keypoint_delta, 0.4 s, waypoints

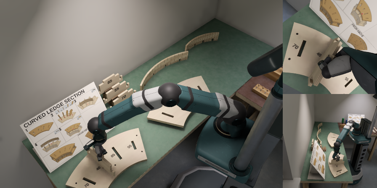R -179 1237 674, 43 77 -46, -46 63 62, 0, tips 43 42 81, 19 35 73, 6 36 72. Base. Camera 1322, 0 75 66, 100 0 0

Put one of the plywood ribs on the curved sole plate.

R500508500500500500500500500t495502499i501499499m500500500
